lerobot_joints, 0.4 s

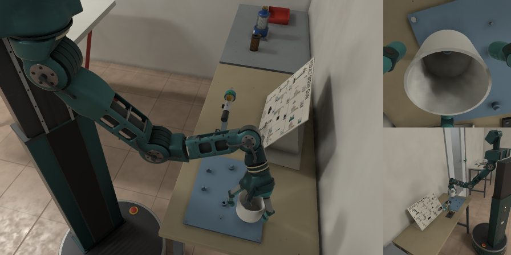R joints -40 35 74 -32 -84 -129, 515 295 912, 0 0 -100, -97 25 0, 106, tips 0 -61 153, 53 30 152, -53 31 153. Torso joints 718. Base. Camera 718 -205 1735, -49 52 -70, 71 70 2
{"j1.pos": -40.5, "j2.pos": 34.6, "j3.pos": 74.3, "j4.pos": -31.9, "j5.pos": -84.3, "j6.pos": -129.2, "grip.pos": 71, "thumb_x.pos": 0.0, "thumb_y.pos": -61.0, "thumb_z.pos": 152.7, "index_x.pos": 52.8, "index_y.pos": 30.5, "index_z.pos": 152.5, "middle_x.pos": -53.0, "middle_y.pos": 30.6, "middle_z.pos": 152.7, "t1.pos": 717.6, "forward.pos": 0.0, "left.pos": 0.0, "turn_left.pos": 0.0}

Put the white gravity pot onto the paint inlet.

{"j1.pos": -40.5, "j2.pos": 34.6, "j3.pos": 74.3, "j4.pos": -31.9, "j5.pos": -84.1, "j6.pos": -129.1, "grip.pos": 64, "thumb_x.pos": 0.0, "thumb_y.pos": -54.0, "thumb_z.pos": 152.8, "index_x.pos": 48.8, "index_y.pos": 27.5, "index_z.pos": 152.5, "middle_x.pos": -49.0, "middle_y.pos": 28.6, "middle_z.pos": 152.7, "t1.pos": 717.6, "forward.pos": 0.0, "left.pos": 0.0, "turn_left.pos": 0.0}
